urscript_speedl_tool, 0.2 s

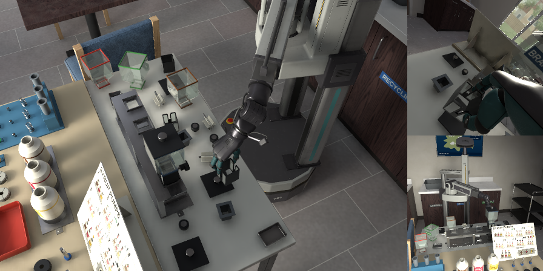R 71 1152 729, 1 100 -1, -84 1 -54, 52, tips 15 15 122, 23 82 123, 6 81 123, -8 28 64, -17 31 56. Base. Camera 1322, -1 80 60, 100 1 0

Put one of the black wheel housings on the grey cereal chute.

speedl(in_tool([-0.240, 0.063, -0.090, 0.02, 0.00, 0.06]), a=5)
rq_move(153)
set_thumb([-0.002, -0.010, 0.005])
set_index([0.002, 0.006, -0.001])
set_middle([0.000, 0.000, 0.000])
set_ring([0.000, 0.000, 0.000])
set_little([0.000, 0.000, 0.000])
set_base([0.000, 0.000, 0.00])
